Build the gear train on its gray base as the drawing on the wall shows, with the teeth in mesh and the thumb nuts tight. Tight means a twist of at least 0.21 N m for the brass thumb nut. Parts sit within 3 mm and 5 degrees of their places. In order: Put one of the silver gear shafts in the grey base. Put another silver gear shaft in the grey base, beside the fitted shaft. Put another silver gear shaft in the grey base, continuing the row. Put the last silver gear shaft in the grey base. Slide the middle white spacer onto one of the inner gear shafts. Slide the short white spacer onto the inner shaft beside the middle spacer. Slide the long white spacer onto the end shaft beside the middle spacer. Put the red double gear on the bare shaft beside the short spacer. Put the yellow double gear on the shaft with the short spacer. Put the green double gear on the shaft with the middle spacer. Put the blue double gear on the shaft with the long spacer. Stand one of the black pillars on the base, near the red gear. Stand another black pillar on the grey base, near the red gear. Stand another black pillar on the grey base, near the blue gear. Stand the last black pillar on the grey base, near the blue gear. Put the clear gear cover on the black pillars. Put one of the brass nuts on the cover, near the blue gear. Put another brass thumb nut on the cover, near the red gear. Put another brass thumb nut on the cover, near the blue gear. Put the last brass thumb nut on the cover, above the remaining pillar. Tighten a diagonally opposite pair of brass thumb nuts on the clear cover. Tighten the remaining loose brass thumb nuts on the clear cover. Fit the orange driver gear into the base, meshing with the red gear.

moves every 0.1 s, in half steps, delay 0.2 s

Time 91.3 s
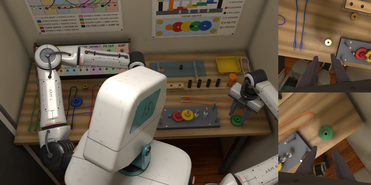C555 R595774403499600499573500432045e610699332 L484761409504600493593498536035e406676403

R507520510 L405492496506500505500e414504463
R502508504 L412492497504500504500e422512463
L431494498504500504500e440512468
L455496499e463510479
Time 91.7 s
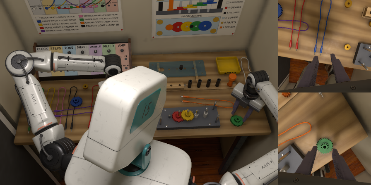C555 R598781407499600500573500432045e609701334 L463759408502600498593499536035e387677395

L476498499e483504489
hold
hold
hold
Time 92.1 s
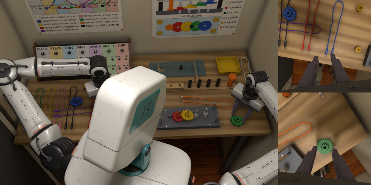C555 R599781408500600500573500432045e609701334 L454758408501600500593499536035e381679391

R499502501500506500500
R499504501500512500500
R500508500500518500500e499496501
R501510499500522500500e499494501
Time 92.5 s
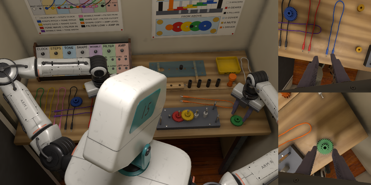C555 R598781408500600500571500429045e609701334 L454758408500600500593500536035e382678392

R500512500500522500500
R500514500500522500500
R501516501500522500500
R501520501500518500500
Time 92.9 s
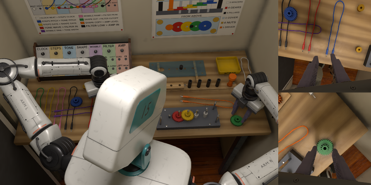C555 R598784408500600500558500419045e609701335 L454758408500600500593500536035e382678392

R500522500500512500500
R499522499500506500500
R500514500
hold
